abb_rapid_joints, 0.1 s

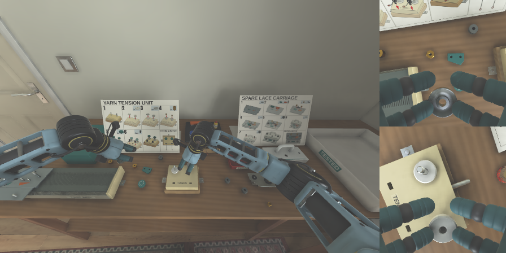R joints 59 21 -66 97 -118 87 -93, 470 16 92, 10 27 -96, 94 -35 0, 13, tips 19 -15 109, 19 15 109, -19 18 110, -19 -18 110. L joints 65 77 -62 130 -108 79 -47, 453 264 179, 39 -7 -92, -17 -99 0, 13, tips 19 15 109, 19 -15 109, -19 -18 110, -19 18 110. Torso joints 680. Base. Head 0 40. Camera 138 1 595, 76 0 -65, 0 -100 0
T_ROB_R: MoveAbsJ [58.6,20.6,-66.0,96.8,-117.8,86.8,-93.0], vmax, fine, tool0;
T_ROB_R: g_MoveTo 13.5;
T_ROB_R: Set_thumb [18.6,-15.0,109.2];
T_ROB_R: Set_index [18.6,14.7,109.2];
T_ROB_R: Set_middle [-18.6,17.8,110.2];
T_ROB_R: Set_ring [-18.6,-17.7,110.1];
T_ROB_L: MoveAbsJ [65.1,76.9,-61.9,130.0,-107.7,79.0,-47.4], vmax, fine, tool0;
T_ROB_L: g_MoveTo 13.1;
T_ROB_L: Set_thumb [18.6,14.7,108.8];
T_ROB_L: Set_index [18.6,-14.6,108.8];
T_ROB_L: Set_middle [-18.6,-17.7,110.4];
T_ROB_L: Set_ring [-18.6,17.7,110.1];
Set_torso [680.2];
Set_base [0.0,0.0,0.0];
Set_head [0.0,40.1];

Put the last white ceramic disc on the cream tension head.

T_ROB_R: MoveAbsJ [57.3,20.8,-67.0,96.2,-119.0,85.0,-93.6], vmax, fine, tool0;
T_ROB_R: g_MoveTo 14.1;
T_ROB_R: Set_thumb [18.6,-15.3,108.8];
T_ROB_R: Set_index [18.6,15.3,108.7];
T_ROB_R: Set_middle [-18.6,-1.2,95.2];
T_ROB_R: Set_ring [-18.6,0.8,95.0];
T_ROB_L: MoveAbsJ [65.1,76.9,-61.9,130.0,-107.7,79.0,-47.5], vmax, fine, tool0;
T_ROB_L: Set_thumb [18.6,14.8,108.9];
T_ROB_L: Set_index [18.6,-14.8,109.0];
T_ROB_L: Set_middle [-18.6,7.3,86.4];
T_ROB_L: Set_ring [-18.6,-7.4,86.1];
